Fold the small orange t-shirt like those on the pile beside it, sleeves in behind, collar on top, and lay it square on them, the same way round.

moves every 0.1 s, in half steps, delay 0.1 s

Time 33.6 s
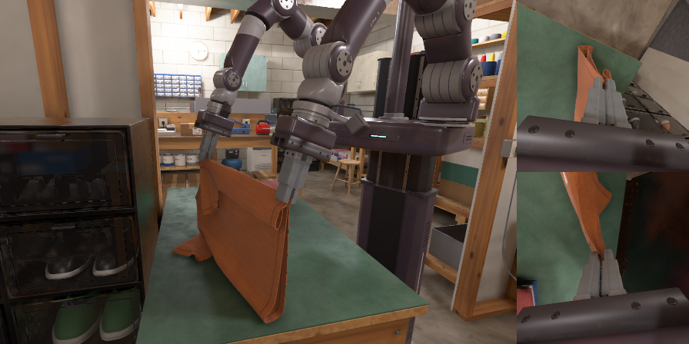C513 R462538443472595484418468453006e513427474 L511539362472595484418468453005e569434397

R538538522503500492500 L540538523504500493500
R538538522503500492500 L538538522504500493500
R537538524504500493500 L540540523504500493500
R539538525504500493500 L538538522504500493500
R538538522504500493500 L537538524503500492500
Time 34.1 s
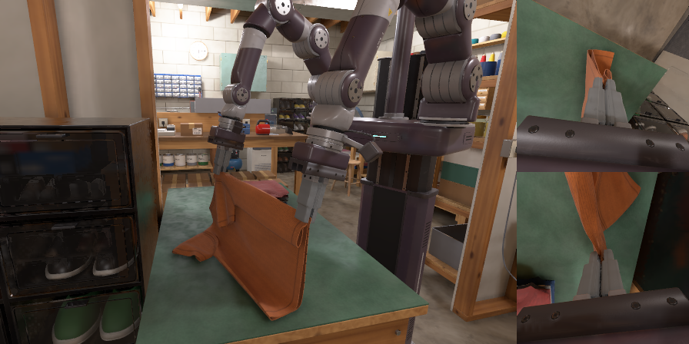C513 R472549449479597487416475452006e510431473 L521550368478597488416475452005e568437397

R536538521504500493500 L537538524503500492500
R537538524504500493500 L538538522504500493500
R537538524503500495500e492514495 L538536522504500493500e501522498
R538538522504500493500 L536536521503500495500
R538536522504502493500 L535536523503500495500
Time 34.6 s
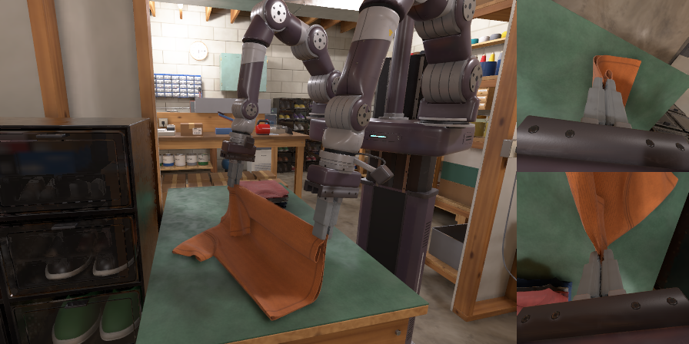C513 R482560455485598490415482451006e507437471 L531561374485598491414483452005e567442396

R535536523504500493500 L536536521504500493500
R534536522504500493500 L535536520504500493500
R535534520503500495500 L535536520504500493500
R535534520503500495500 L534534522503500495500
R533532519503500495500 L532530520503500495500
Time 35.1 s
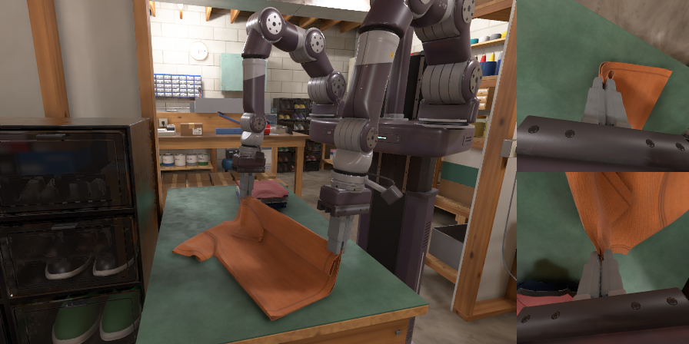C513 R490570460490599494414489451006e504445469 L539570379490599494414489451005e565448395

R530530519503500495500 L533530519503500495500
R529528518503500495500 L531530518503500495500
R530528517503500495500 L531528518503500495500
R528526516502500497500 L528526516502500497500
R529524518502500497500 L527526517502500497500
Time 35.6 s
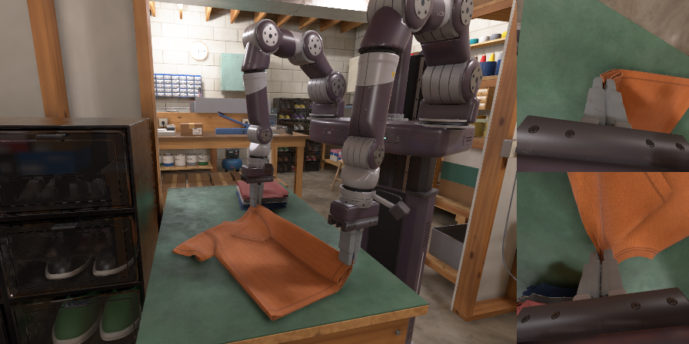C513 R499580465496600497413495450006e502453467 L548580384495600498413495451005e564454394

R525522516502500497500 L525522516502500497500
R525522516502500497500 L526520514
R525520513 L525520513501500498500
R523518512501500498500 L522520514502500497500e488518490
R520516513502500497500e497512498 L522518514e481514485
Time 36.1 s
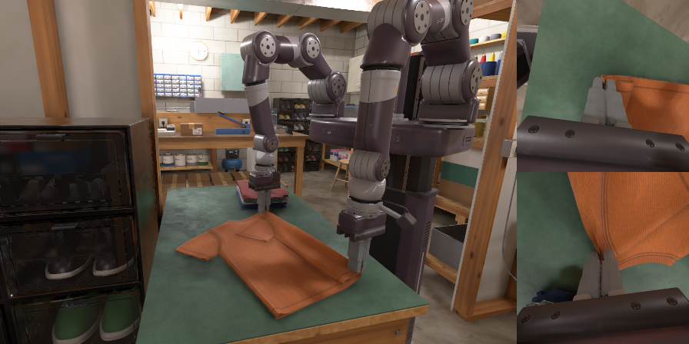C513 R506586469498600499413498450006e500460466 L555586388498600499413498451005e565460394

R519516512 L519516512501500498500e488514490
L512508508
R505500503 L505500503
hold
hold
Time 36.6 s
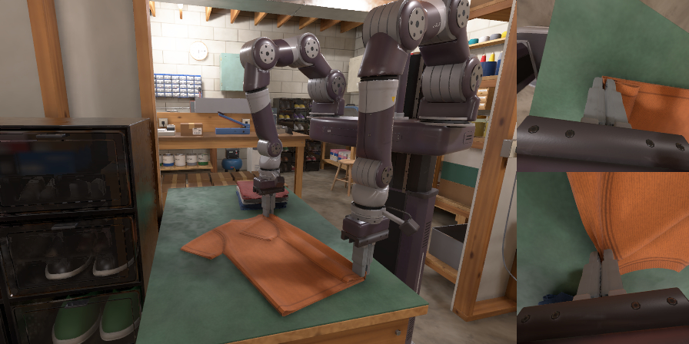C513 R509590471500600500413500450006e500463466 L558590390500600500413500451005e563463392

hold
hold
hold
L502500501
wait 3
R502498501500500500540 L500498500500500500540
R502498501500500500540 L502498501500500500540
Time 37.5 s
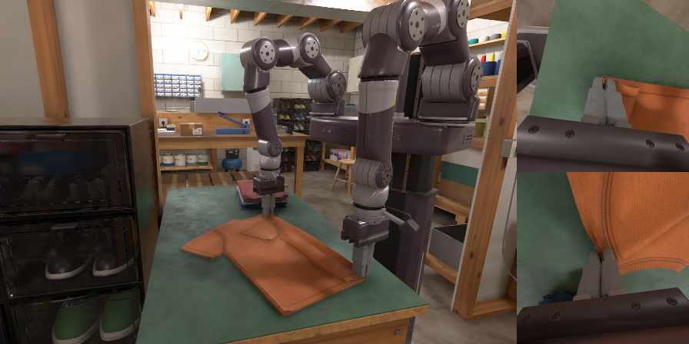C513 R509590471500600500413500450006e500463466 L558590390500600500413500451005e562463392

R502498501500500500536 L502498501500500500534
hold
hold
hold
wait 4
R502492501500500500489 L502492501500500500487
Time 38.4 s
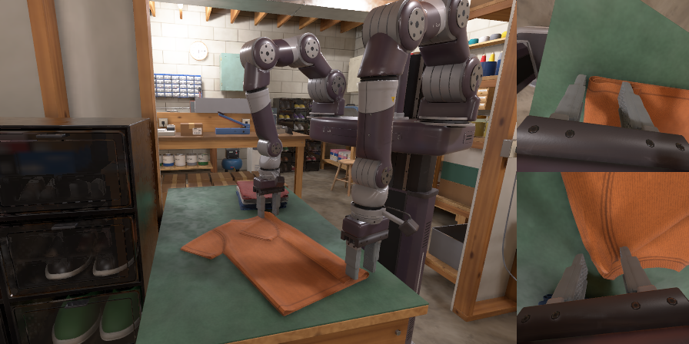C513 R509590472500600500413500450047e500463466 L558590390500600500413500451047e562463392

R500484500 L500484500500498500500
R499478497 L498478499
R499476497500498500500 L497476498
R494474494 L493474496500498500500
R492474490 L492474495
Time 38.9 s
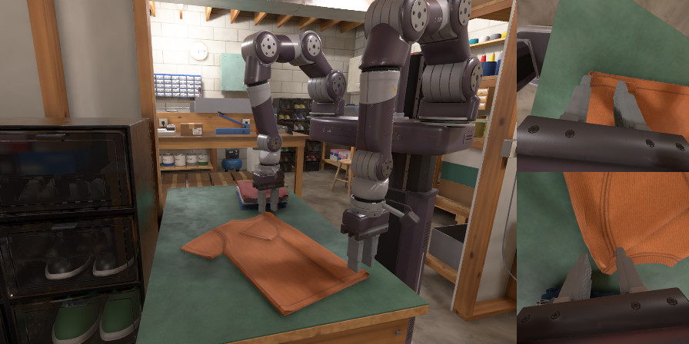C513 R509586471500600500414500450036e501459466 L557586390500600500413500450034e563459393

R491476487 L488478492500498500500
R488478485500498500500 L485480490
R477480476 L478482486
R466482464 L471482482
R452482453 L460484477
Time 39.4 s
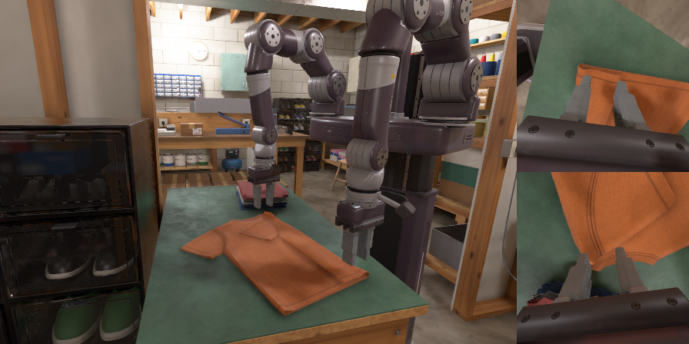C513 R504579466500600500414500449036e503452466 L552580386500600500414500449034e564454393

R441482443 L453484473
R436484437 L448486469
R432486433 L445488467
R431490430 L443488466
R433492431 L445490467
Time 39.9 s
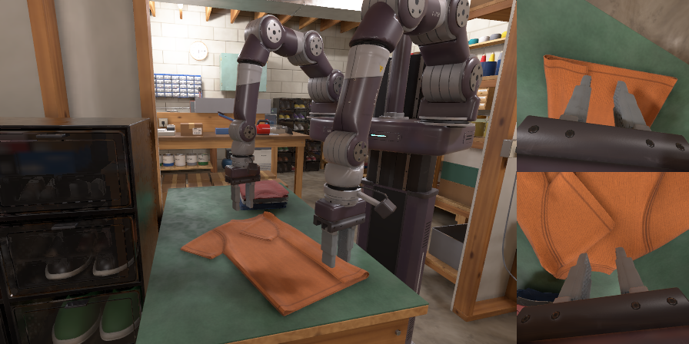C513 R487575449500600500414500449036e504451462 L539576378500600500414500449034e561454392

R439494440 L450494470
R445496446 L455498474
R453502451 L460502477
R458506454 L465506477
R462512459 L466510478
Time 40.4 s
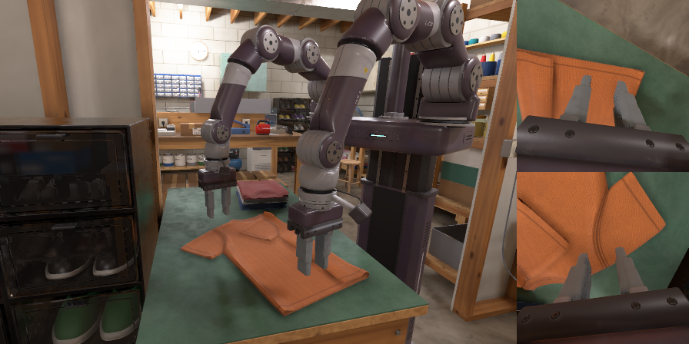C513 R471575433501600500414501449036e501458458 L525576371500600500414501449034e558459391

R463516462 L468514480
R466518464 L471516482
R470518469 L473516483
R474518474 L478514486
R479518477 L480514490
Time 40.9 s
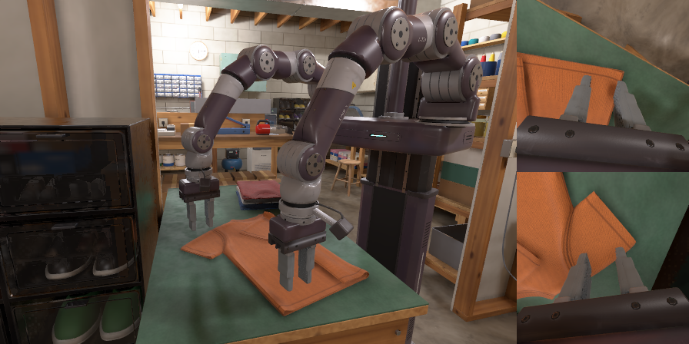C513 R462579424501600500414501449036e499471454 L517580366501600500414501449034e554468389

R482516479 L482512491
R485512483 L487510491
R494508491 L494506494
R499502497
L502498501
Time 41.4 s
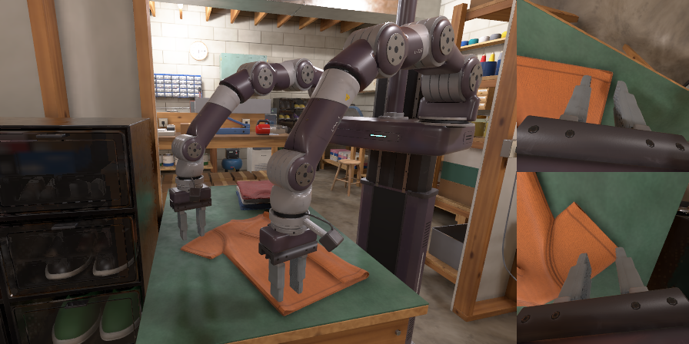C513 R458584419501600500414500449036e498481453 L513584363500600500414500449034e553474388

hold
hold
hold
R502504501 L503504502
R502510504502500501500 L504512505
R502516504 L504518505
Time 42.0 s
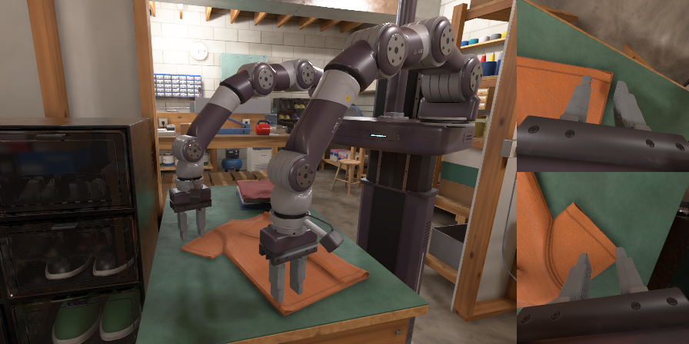C513 R458585419500600500414500449036e498481453 L513584363500600500414500449034e553474388

R503520502 L504520505
R502522504 L507522504
R502522504 L507522507
R502518504 L506518506
R502512501 L503512502
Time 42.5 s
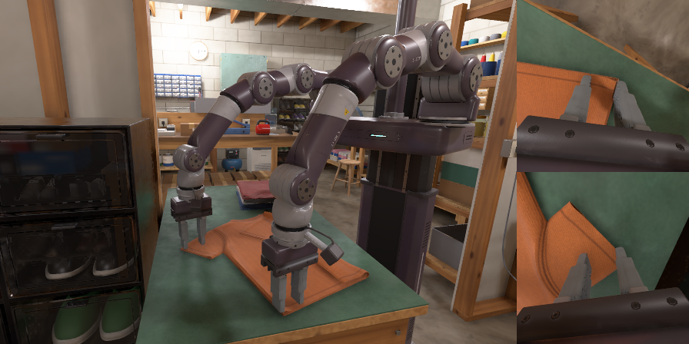C513 R458590420500600501414500449036e498487453 L514590365500600500414500449034e553479388

R502506501 L503506502
hold
hold
R502496501500502500500
hold
hold
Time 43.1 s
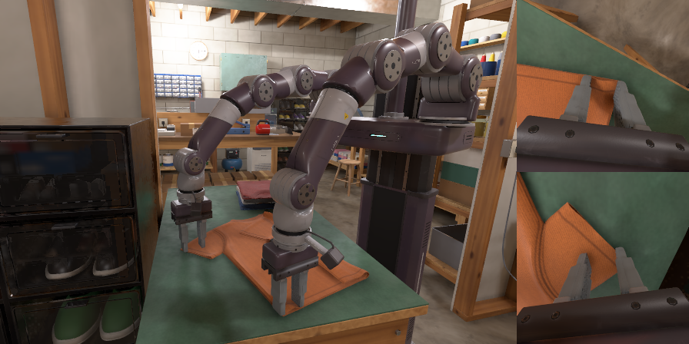C513 R458592420500600500414500449036e499489453 L514592365500600500414500449034e553481388

hold
R503500502 L502500501
R503504502 L502504501
R503504502 L502504501
R502504501 L502504501
R503506502 L502504501
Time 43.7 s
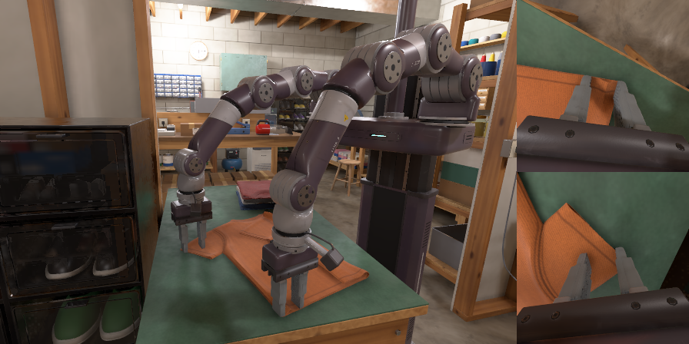C513 R458593419500600500414500449036e499490453 L514593365500600500414500449034e553481388

L502504501
hold
hold
L502506501
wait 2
R503504502500500500490 L502504501499500502490
R503504502500500500490 L502504501499500502490
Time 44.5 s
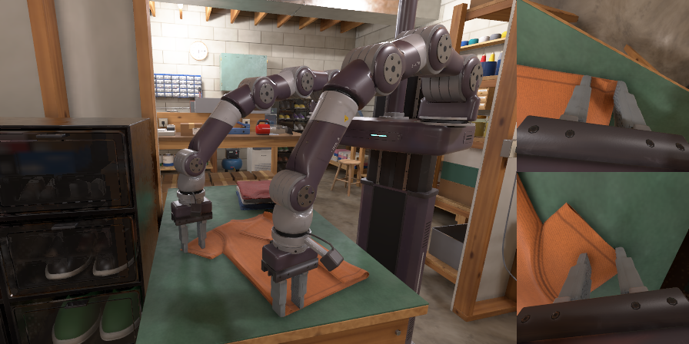C513 R458593419500600500414500449036e499491453 L514593365500600500414500449034e552482388

R502506504501500498490 L502504501500500500490
R502504504501500498490 L502504501500500500490
R503504502500500500492 L500504500500500500492
R503506502500500500492 L502504501500500500493
L502504501
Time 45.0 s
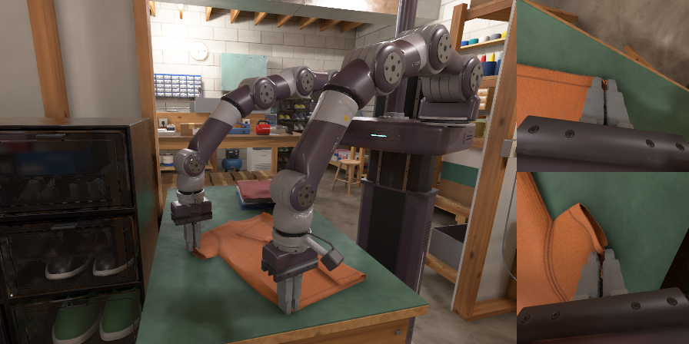C513 R458593419500600500414500449008e499491453 L514593365500600500414500449007e552482388

R505504503501500498495 L502504501501500503495
hold
hold
hold
R503506502
hold
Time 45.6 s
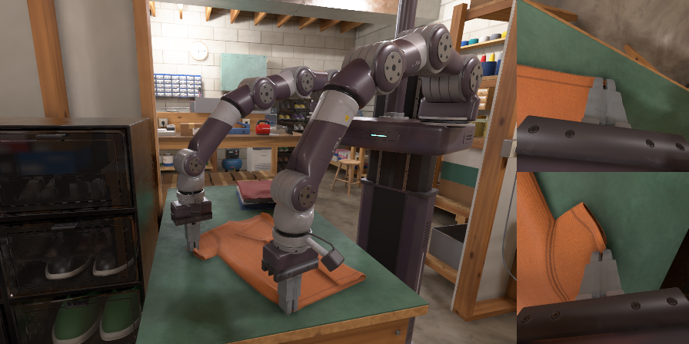C513 R458593419500600500414500449003e499491453 L514593365499600500414500449004e553482388

hold
R502504504
hold
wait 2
R508492505 L502500501499500502500
R512478508499500502500 L503496502498500503500
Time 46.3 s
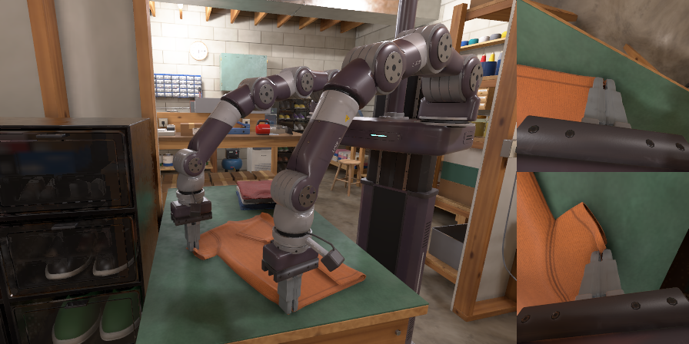C513 R458593420500600500414500449003e499491454 L514593365499600500414499449004e553482388

R513466509 L506490502495500504500
R515460510499498502500 L506486502495500504500
R520460510 L507484504497500505500
R521462511 L507484504496500507500
R522462514499500502500 L507486504496500507500
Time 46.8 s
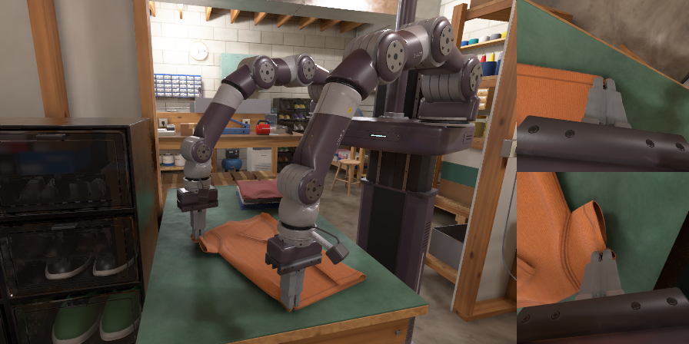C513 R461584422498600499414498449003e499477453 L515590365495600497414494449004e553477389

R524464515 L507486504496500507500
R529464518 L510486504496500507500
R532466520499500502500 L511486505495500508500
R536466521 L513486509494500510500
R542466524499500502500 L515484510494500510500
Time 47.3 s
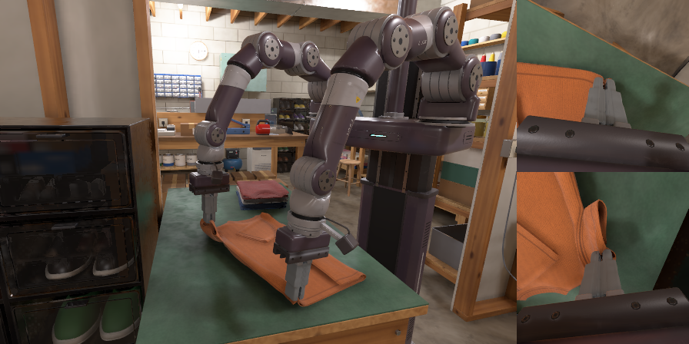C513 R468575426496600498414496448003e502462455 L517587366488599492415486449004e555471389

R547468527501500503500 L515484510494500510500
R548470528499500502500 L515486510494500510500
R548476528499500502500 L517490511494500510500
R546484529499500502500 L518492509494498510500e515490507
R546494529499502502500 L516494508494498510500e513496506
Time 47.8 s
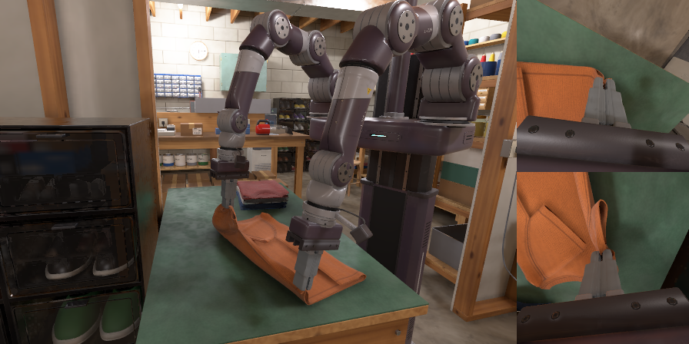C513 R481567433494600497415493448003e508449457 L521583369478597486417475451004e558464391

R547500527499500502500e508492503 L513498509495500508500e504496500
R545508526499500502500 L513502509495502508500e503500499
R546518529499500502500 L513504509494500510500e501502498
R544524528499500502500e506506502 L512506508494500510500e503506499
R542526524498500503500 L510506506494500510500
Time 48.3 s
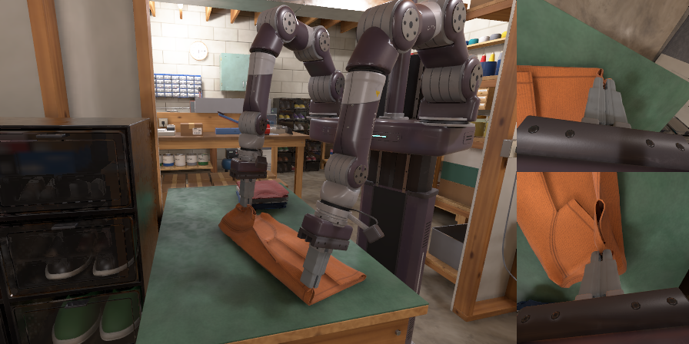C513 R492570440492600495415490449003e512446458 L525584371470594481420465452004e560463392

R540530523 L510508506494500510500
R537530524499500502500 L510506506495500508500
R534530522499500502500 L505506503495500508500
R527530517 L503508502496500507500
R524530515499500502500 L502510501497500505500
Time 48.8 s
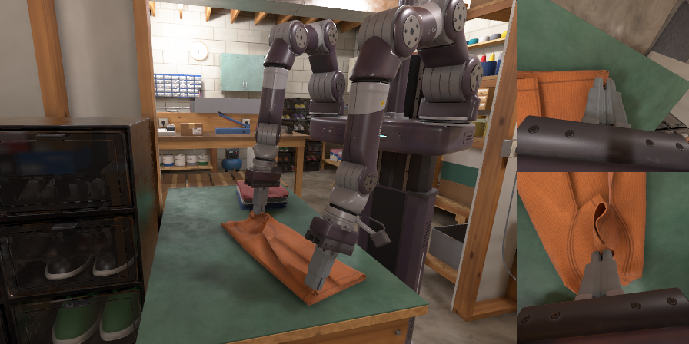C513 R501578446490599494415488449003e521453463 L527586372463590477423456454004e560466392

R520530513 L500510500497500505500
R517530514499500502500 L502510501497500505500
R516530512 L503508502497500505500
R512528508499500502500 L502508501497500505500
R510526506 L502508501497500505500
